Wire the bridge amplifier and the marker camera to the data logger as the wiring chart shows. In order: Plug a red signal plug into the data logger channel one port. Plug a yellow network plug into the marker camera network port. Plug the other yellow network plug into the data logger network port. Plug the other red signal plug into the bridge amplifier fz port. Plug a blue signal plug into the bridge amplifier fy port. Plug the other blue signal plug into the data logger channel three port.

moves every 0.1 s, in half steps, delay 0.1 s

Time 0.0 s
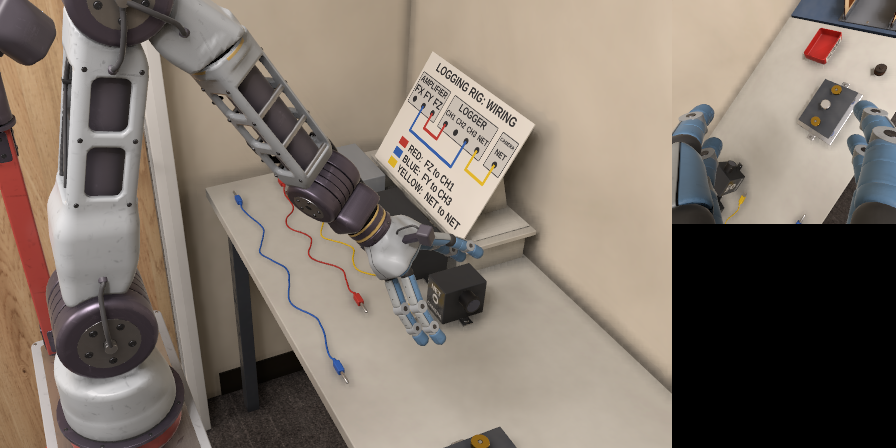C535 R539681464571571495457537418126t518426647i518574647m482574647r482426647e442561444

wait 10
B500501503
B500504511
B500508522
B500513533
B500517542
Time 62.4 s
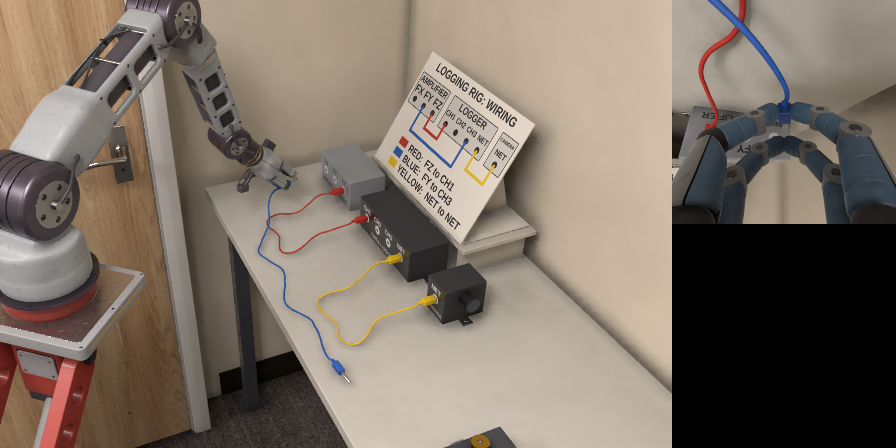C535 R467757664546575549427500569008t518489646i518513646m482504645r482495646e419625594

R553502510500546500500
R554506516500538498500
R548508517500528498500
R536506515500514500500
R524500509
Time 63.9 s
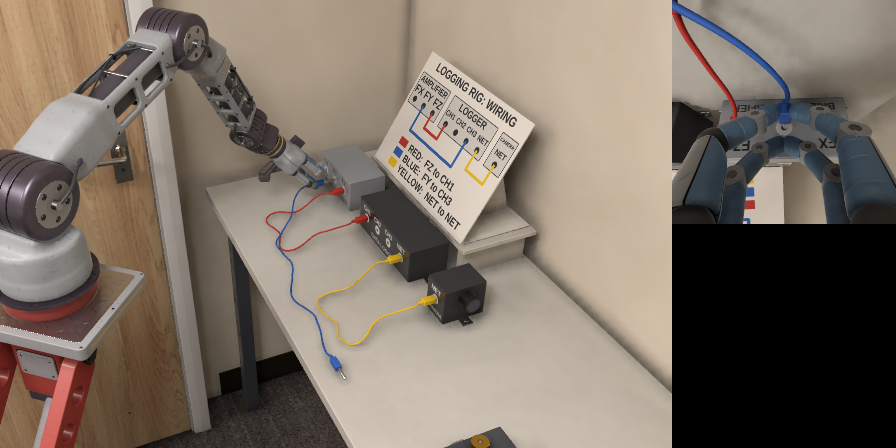C535 R486759668562573529458500591007t518490646i518513646m482504645r482495645e421637598

R511500504502500498500
R506500501505500487500
R502500500509500474500
R500502502512500469500
R500500502516500468500
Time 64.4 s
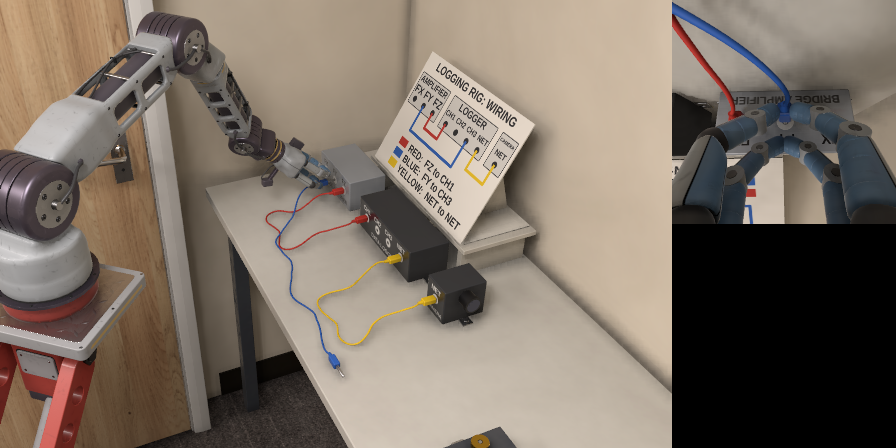C535 R488759669570563532458501591007t518490646i518513646m482504645r482495645e421640599

R500500500516500466500
R502500502516500466500
R502502502514500467500
R505502503512502471500
R507502505509500482500
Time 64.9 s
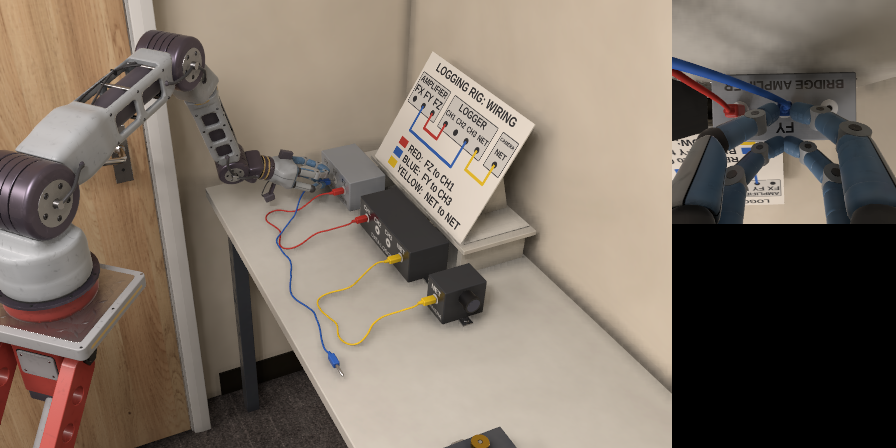C535 R489758669585536539458501591007t518490645i518513646m482504645r482495645e418650603

R509500504
R513500505
R518500507
R520500508
R522498510
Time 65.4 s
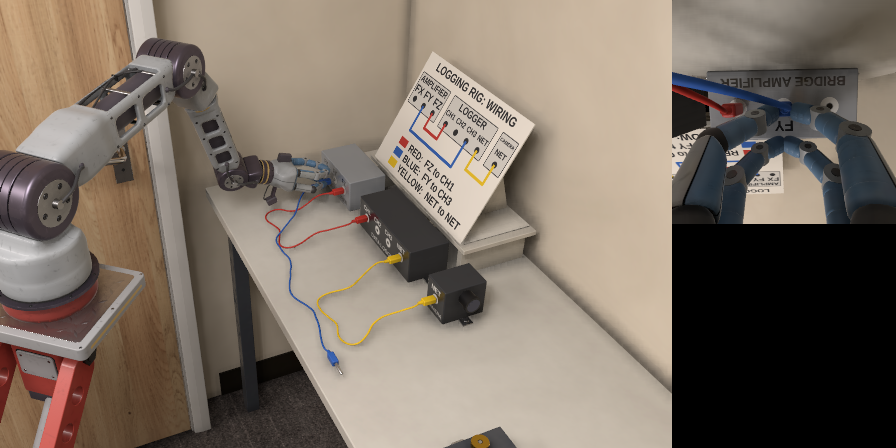C535 R489758670586531540457501590007t519490645i518513645m482504645r482495645e418655603

R525498511
R527498511
R522500508
R520500508
hold
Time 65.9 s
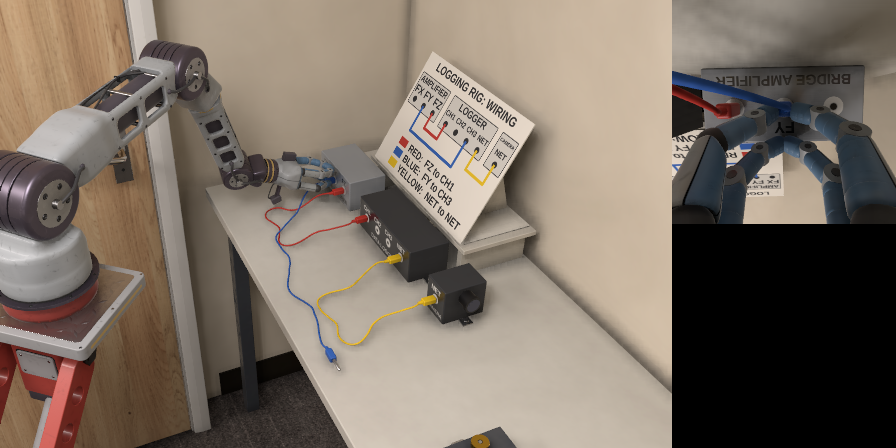C535 R492758671586531540457501590007t519489645i518512645m482504645r482495645e419656603

hold
R511500504
R504500501
R498500498
R493500497
R495500497
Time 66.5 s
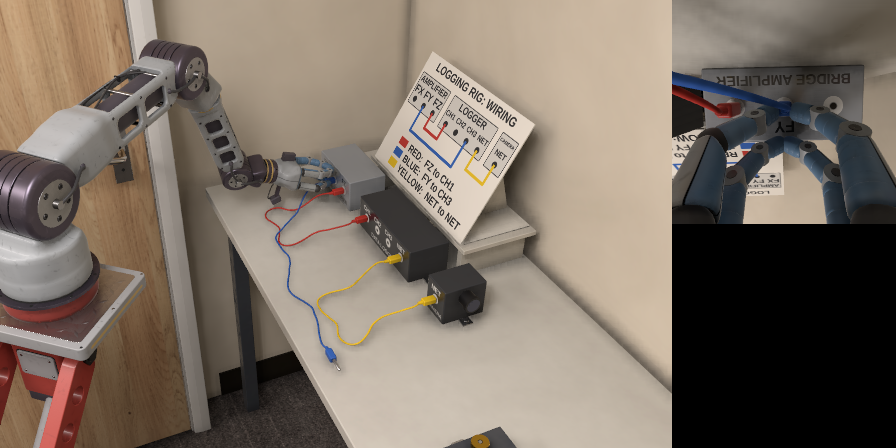C535 R492758671586530540458500591007t519489645i518512645m482504645r482495645e419655603

hold
hold
Rt500514494i500480491m500481490r500519490
R498500498t500501500i500499500m500499500r500501500
Rt500499500i500501500m500501500r500499500
hold
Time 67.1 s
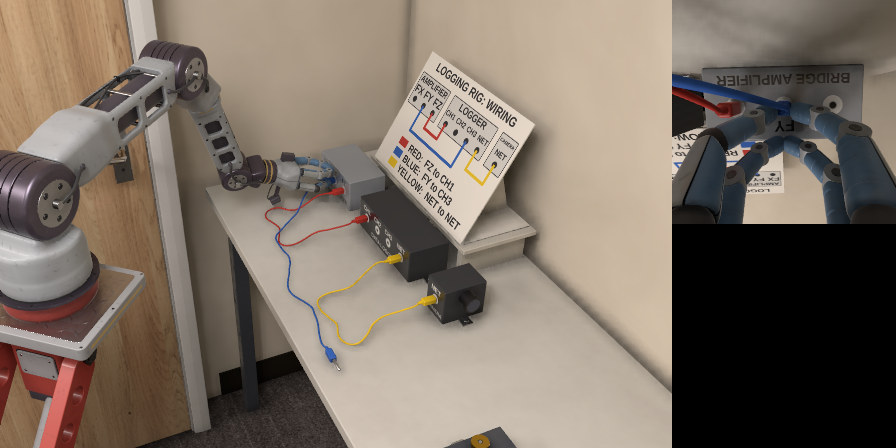C535 R491758671586530540458500591010t519487647i518514646m482506646r482493646e419656603

R500502500t500500499i500500499m500500499r500500499
Rt500500499i500500499m500500499r500500499
Rt500496500i500504500m500504500r500496500
Rt500491500i500509500m500511500r500489500
Ri500508501m500512501r500489501
Rt500497501i500504501m500510501r500491501
R500494498498504502500i500500501
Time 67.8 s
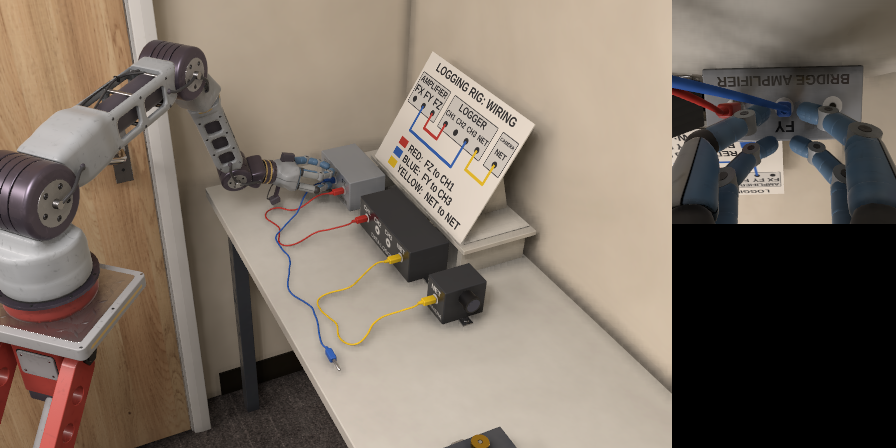C535 R491758671586530540458501591027t519479646i518522646m482515646r482484646e419656603

R492466491497520507500i500498500
R485442478496538513500t500501500
R487450447497542515500
R496474417499538515500
R504490397498534513500
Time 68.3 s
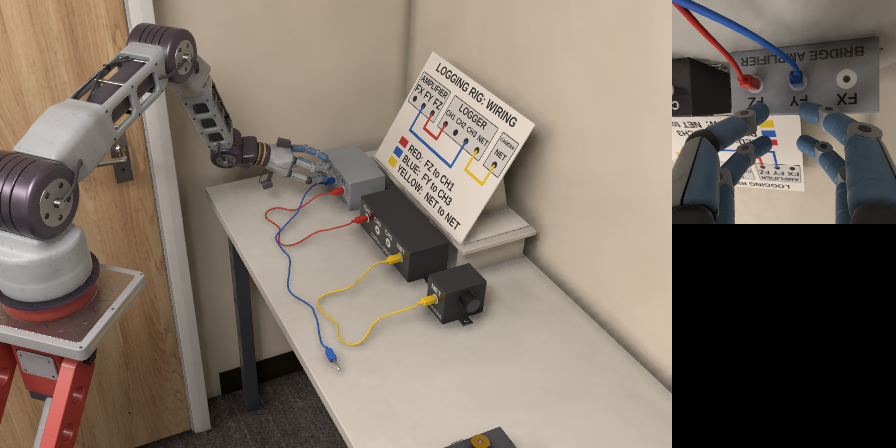C535 R489750664590537521478500598026t519479647i518521647m482520647r482480647e414646604

R507496393498532511500
R506500391498532511500
R504500391500532510500
R506500391500530510500
R508500390500530512500
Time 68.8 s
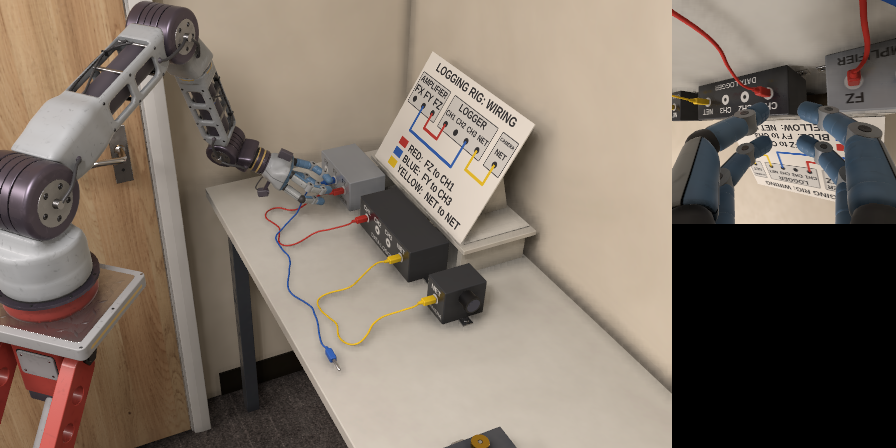C535 R491748635588547494507500600025t519479647i518521647m482520647r482480647e417634599

R506500391502530512500
R506502391504530509500
R506502391504530509500
R506500391504530509500
R507500393504530509500
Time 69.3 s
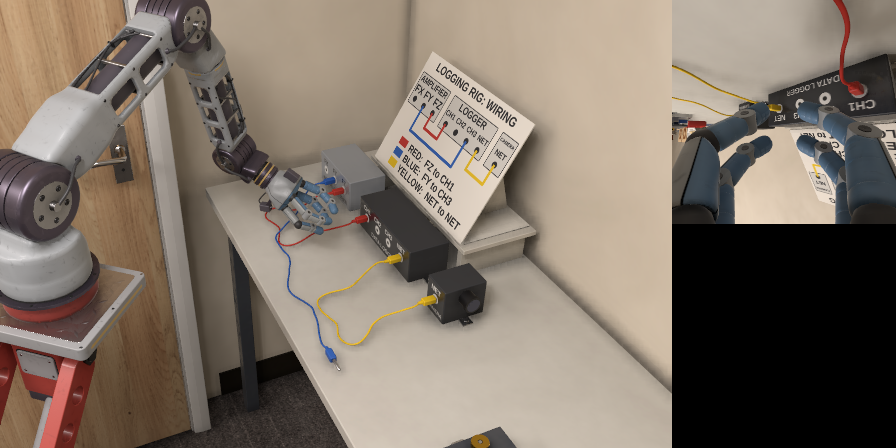C535 R492749605579555473533499594025t519479647i518521647m482520647r482480647e425625591

R507500393504530509500
R506500391504530511500
R507500393504530511500
R507500393504530509500
R504500391506530507500
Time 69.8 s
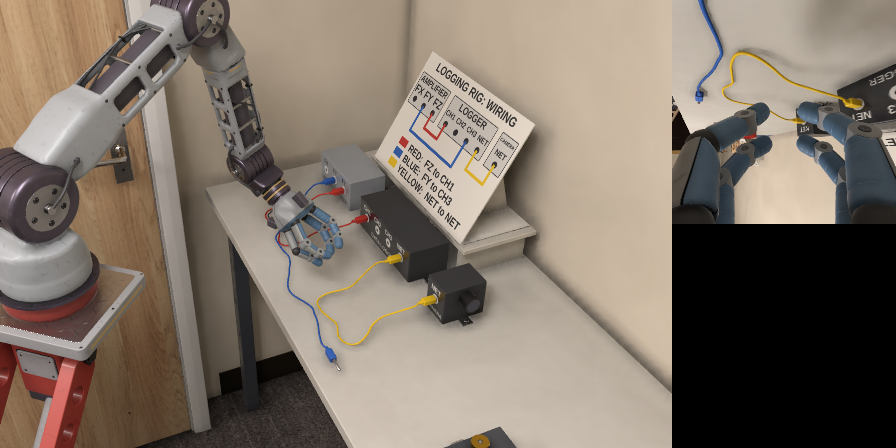C535 R494749575563564456558499582025t519479647i518521647m482520647r482480647e436618580

R506500391506528507500
R504502391507528507500
R504500391507530507500
R505500393507530507500
R506508399507530507500
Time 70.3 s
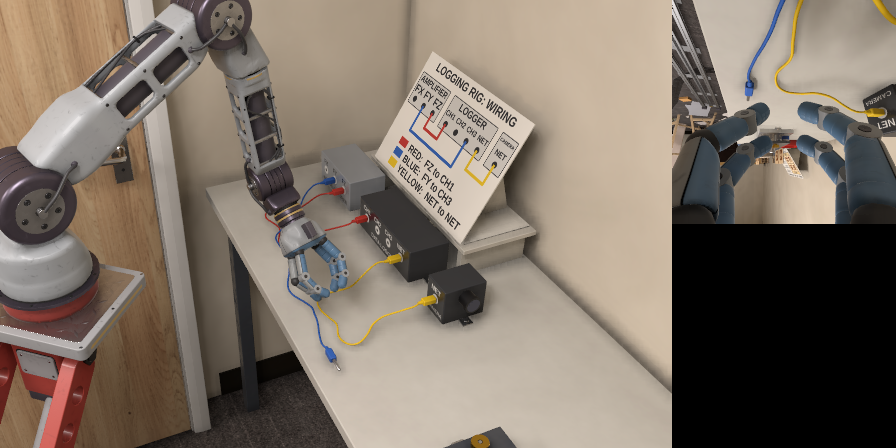C535 R495749545545570445577499563025t519479647i518521647m482520647r482480647e447612564

R505518411509530506500
R503538442509530506500
R503550475507528507500
R501536494505516503500
R500512498502506500500
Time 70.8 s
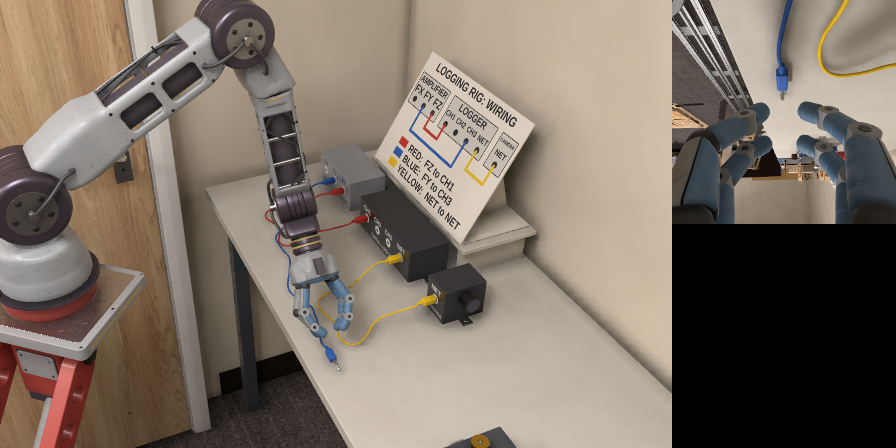C535 R495757526525577442592500539025t519479647i518521647m482520647r482480647e458616551

R500500500
hold
hold
hold
R501518494
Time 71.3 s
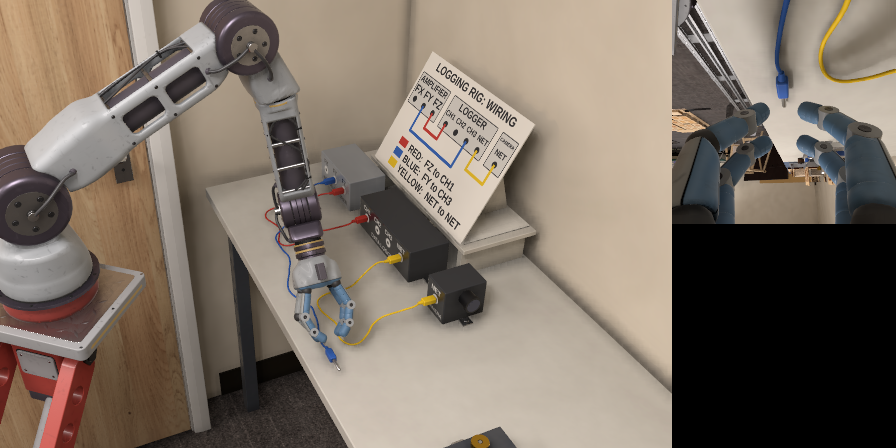C535 R495758526523578442593500537025t519479647i518521647m482520647r482480647e459617551

R503536485
R504540487
R503530493
R502524498
R500520500
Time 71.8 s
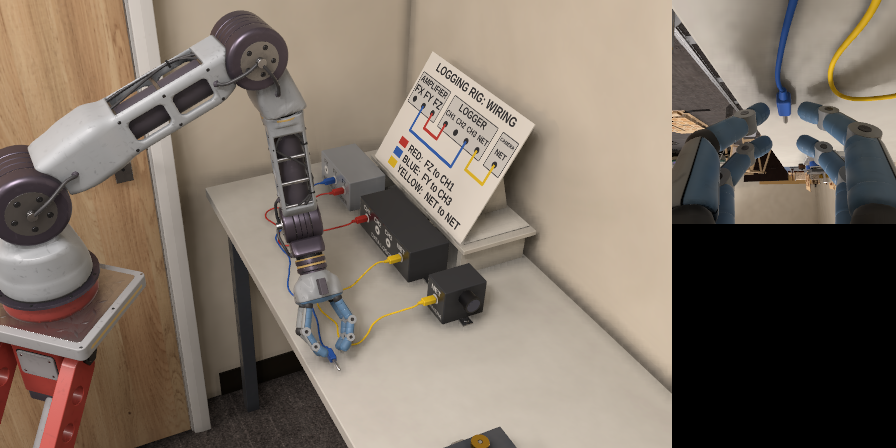C535 R496766523523578441593500537025t519479647i518521647m482520647r482480647e463624551

R500512500
R500504500
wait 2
R500500502
R499496504t500502500i500498500m500498500r500502500
Rt500505500i500495500m500495500r500505500
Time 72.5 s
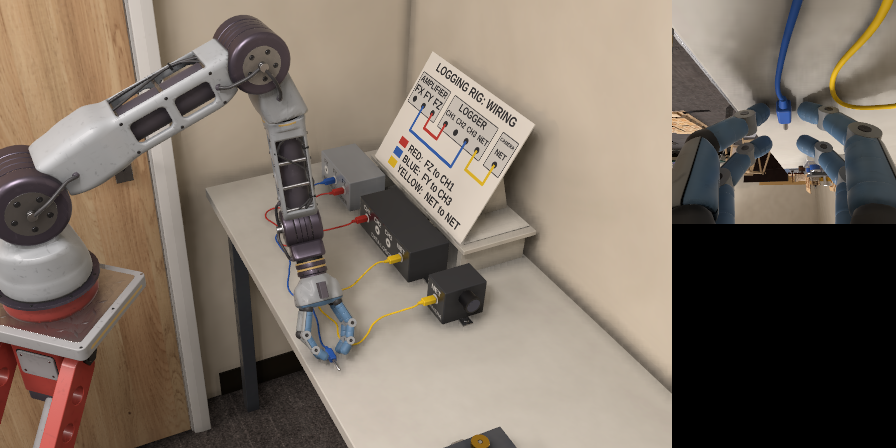C535 R496768524523578442593500537025t518480647i518521646m482520647r482480647e463626551

R500498500t500505500r500505500
Rt500505500i500495500m500495500r500505500
Rt500505500i500495500m500495500r500505500
Rt500505500i500495500m500495500r500505500
Rt500501500i500499500m500495500r500505500
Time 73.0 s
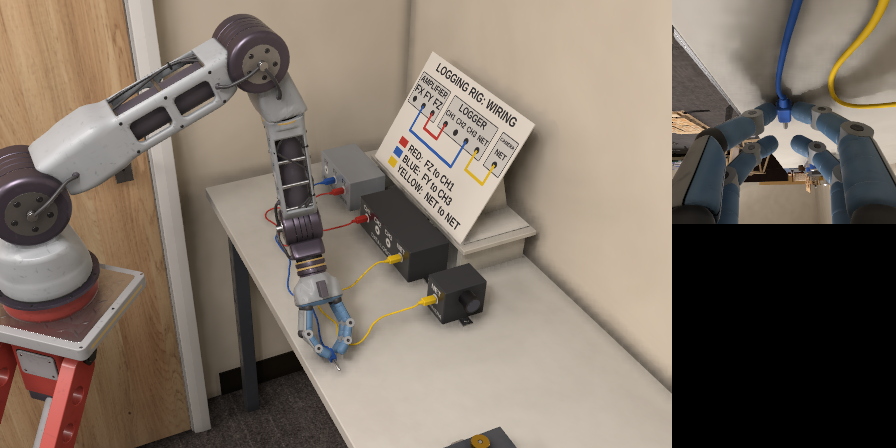C535 R496767524524578442593500537012t518487647i518515647m482513647r482487647e463625551

Rm500495500r500505500
Ri500500499m500495500r500505500
Rm500495500r500506500
Rt500506498i500493498m500495498r500505498
Rt500513495i500482493m500485492r500515492
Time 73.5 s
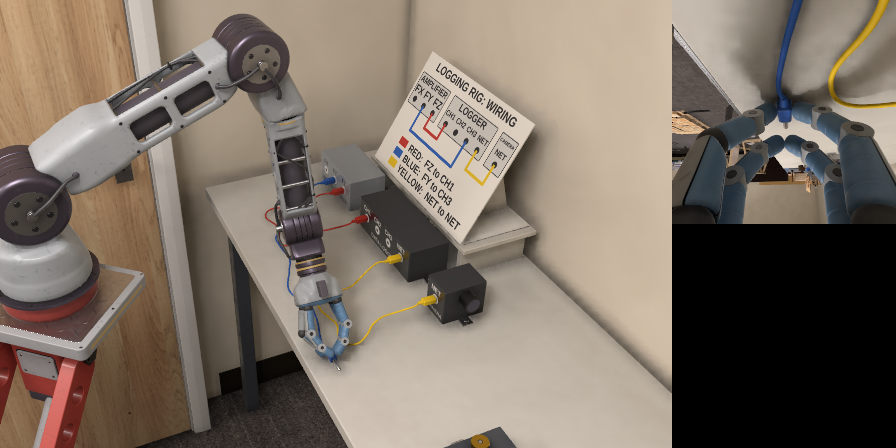C535 R496767524524578442593500537012t518487647i518515647m482507647r482493647e463625551

Rt500519491i500472487m500476485r500524485
Rt500520489i500471484m500474483r500526483
Rt500521489i500471485m500474484r500526484
R500496500
R500468500500490500500
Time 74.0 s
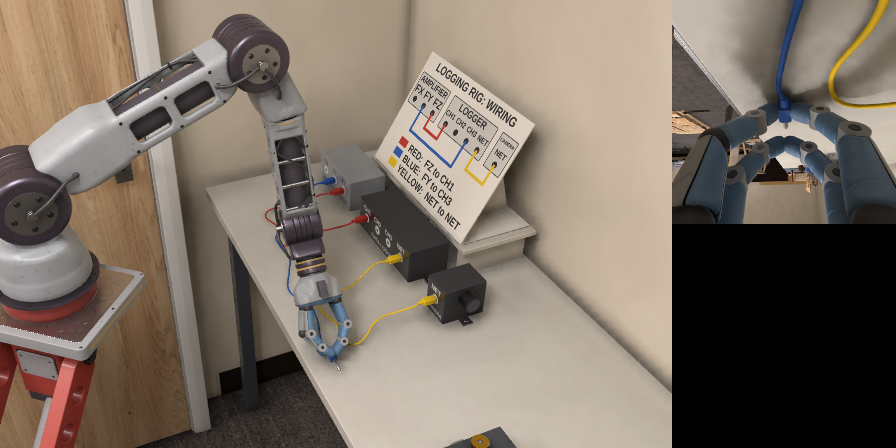C535 R496767524524578442593500537008t518489646i518513646m482505645r482495645e463625551

R500438502500480500500
R499424515500472500500
R497432533500470500500
R492454561500468500500
R489478586500470500500
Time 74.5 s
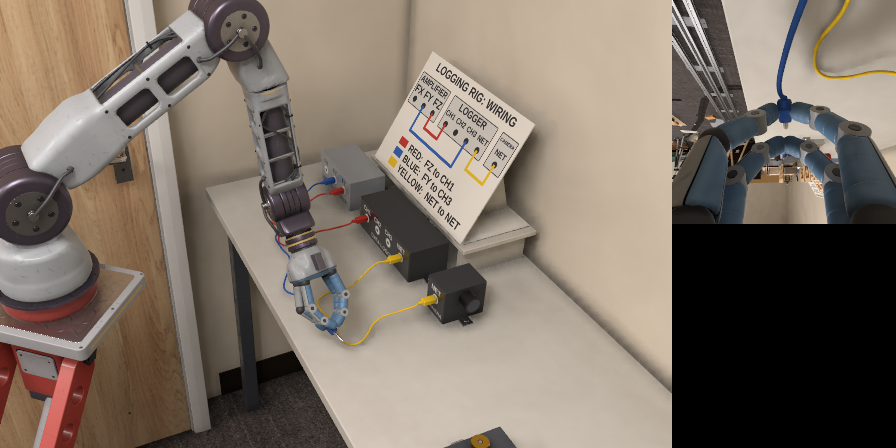C535 R496752529536578448583499556008t518489646i518513646m482505645r482495645e455611550

R487494598500470500500
R490500600500470500500
R495502599500464500500
R503500595500456500500
R510498582500452500500
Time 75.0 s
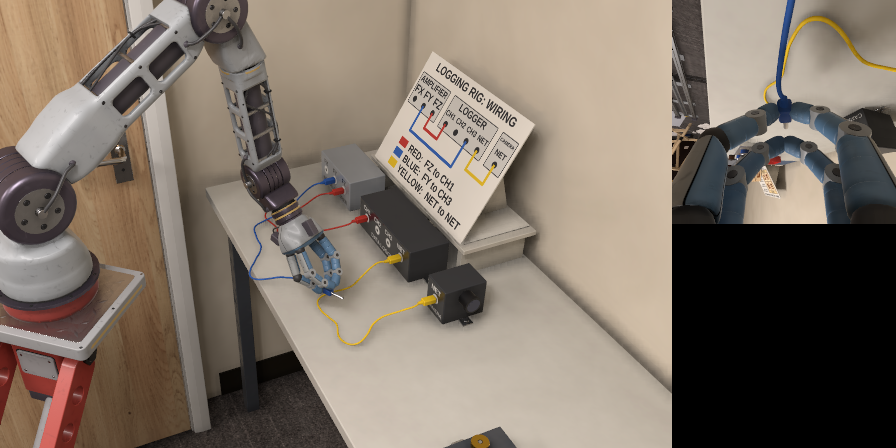C535 R494750556550578462561500579008t518489646i518513646m482505645r482495645e445609563

R516498570500450500500
R521498561500448500500
R524500560500446500500
R527498562502448500500
R528498566502448500500
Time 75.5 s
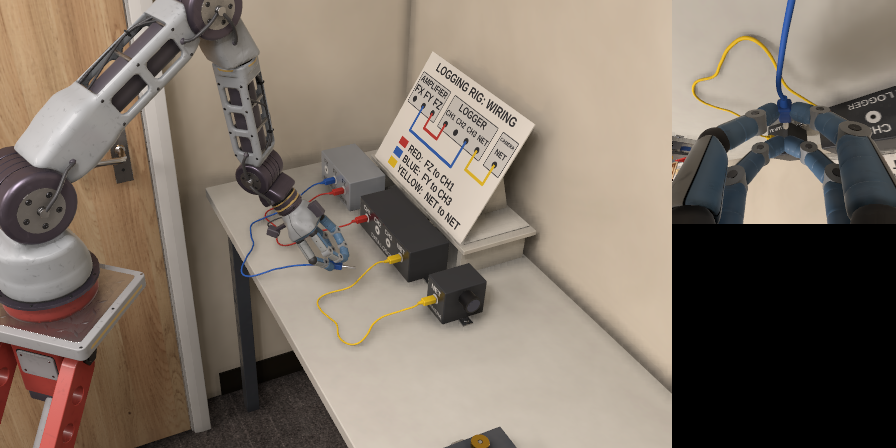C535 R499750575562578489517501598008t518489646i518513646m482505645r482495645e442609566

R531500571500448500500
R535504574500448500500
R537516564500452500500
R539528549502460500500
R537536533502472500500
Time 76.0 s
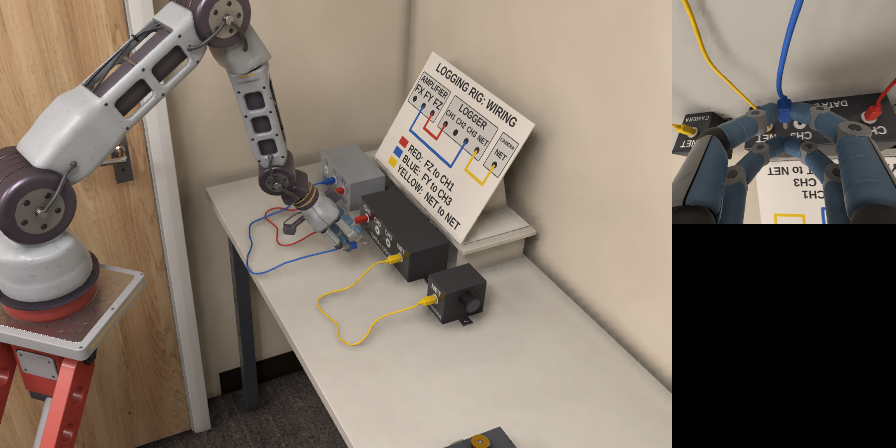C535 R508752595560578517472501596008t518489646i518513646m482505645r482495645e446612565

R534534518500480500500
R531522512500488500500
R528508509
R515502505
hold
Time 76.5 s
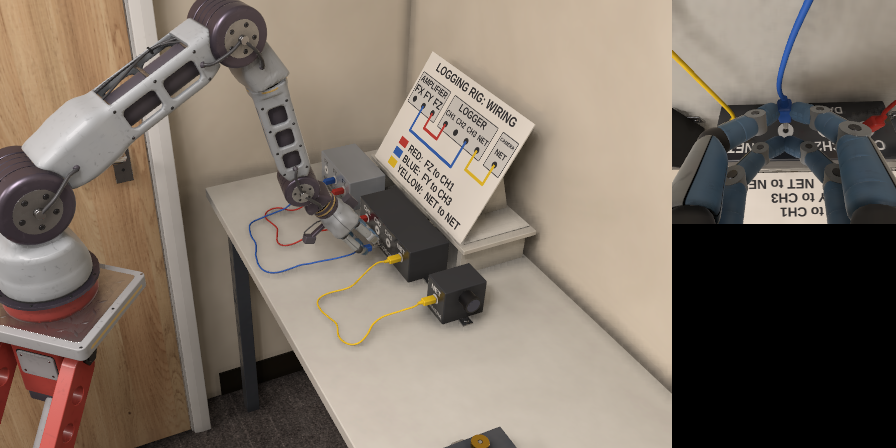C535 R516758600557578525460501592008t518489646i518513646m482505645r482495645e452620564

R500500502
hold
R500500500
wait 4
R504500499t500525486i500464478m500468478r500532478
R508500500t500527484i500462476m500466476r500534475
R511500502
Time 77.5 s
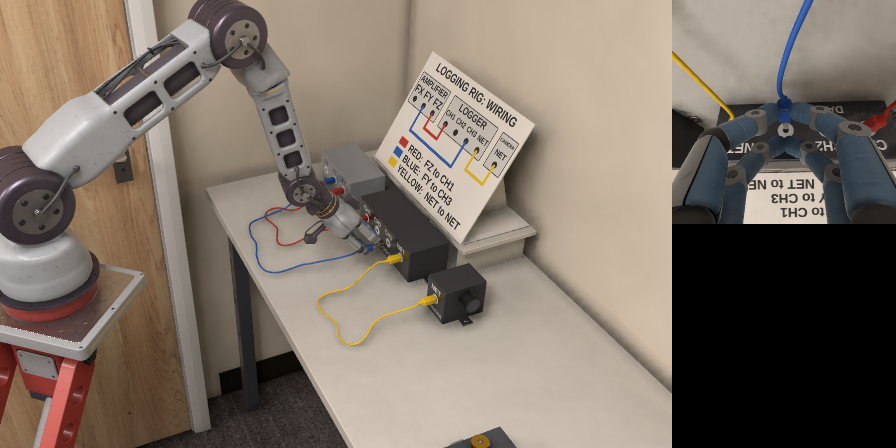C535 R516758600558578525460500592008t518489646i518513646m482505645r482495645e453620564

R509500504
R509500504500502500500
R511500504
R511500504502500498500
R509500502503500493500
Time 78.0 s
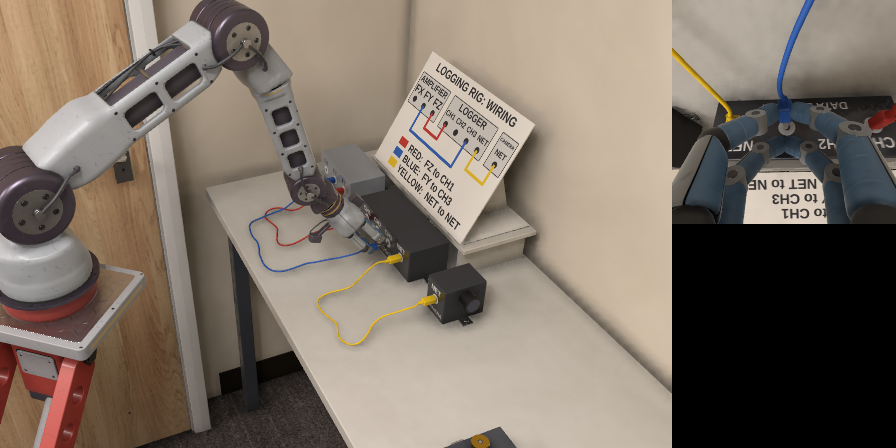C535 R519758601558578524461500592007t518490646i518513646m482505645r482496645e453621564

R506500501507500484500
R502500500511500473500
R498500500514500469500
R500500500515500464500
R500502500515500464500
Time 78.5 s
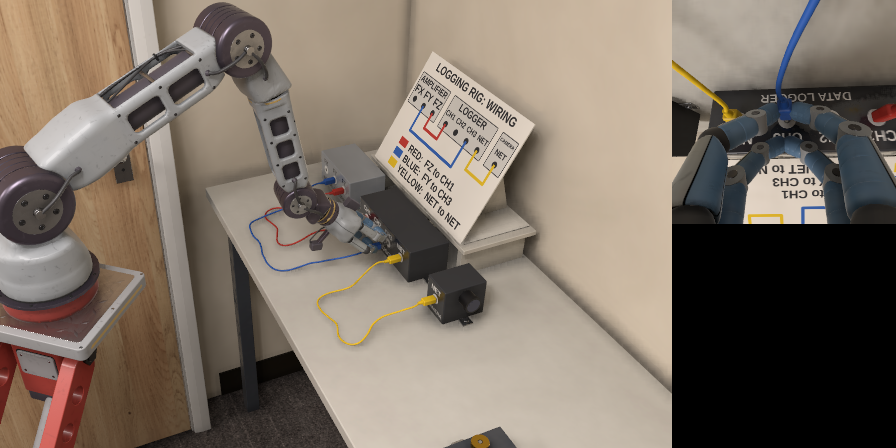C535 R520758601570565530460500592007t518490646i518513646m482505645r482496645e454626566

R502500502517502464500
R502500500517502462500
R502504500515500462500
R504502501512500469500
R507502503508500480500
